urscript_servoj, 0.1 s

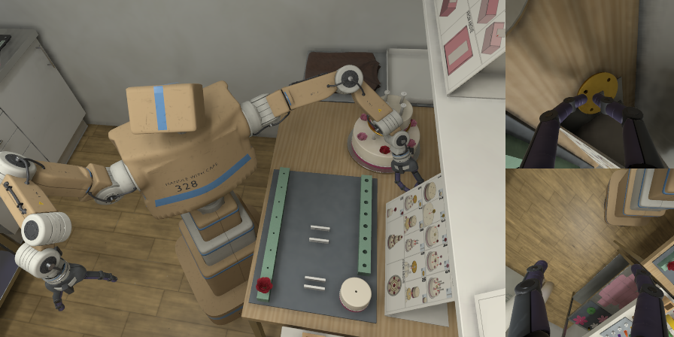R joints -3 147 14 104 -74 55 32, 307 -431 347, 0 0 -100, 0 100 0, 126, tips 0 -74 146, 0 74 147. L joints -40 106 1 78 -21 12 -49, 408 668 55, 48 9 -87, 74 50 45, 7, tips 0 12 146, 0 -11 146. Torso joints 435. Base. Camera 863 -104 1322, -55 20 -81, 48 87 -11
servoj([-0.0542, 2.5608, 0.2424, 1.8091, -1.2911, 0.9584, 0.5659]) # right
rq_move(0) # right
set_thumb([0.000, -0.074, 0.146]) # right
set_index([0.000, 0.074, 0.147]) # right
servoj([-0.6963, 1.8551, 0.0145, 1.3569, -0.3650, 0.2062, -0.8570]) # left
rq_move(240) # left
set_thumb([0.000, 0.012, 0.146]) # left
set_index([0.000, -0.011, 0.146]) # left
set_torso([0.435])
set_base([0.000, 0.000, 0.0000])

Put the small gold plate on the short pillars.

servoj([-0.0549, 2.5603, 0.2427, 1.8096, -1.2906, 0.9575, 0.5665]) # right
servoj([-0.7383, 1.8676, 0.0397, 1.3419, -0.3502, 0.2142, -0.8431]) # left
rq_move(241) # left
set_thumb([0.000, 0.012, 0.145]) # left
set_index([0.000, -0.012, 0.146]) # left
set_base([0.000, 0.000, -0.0003])
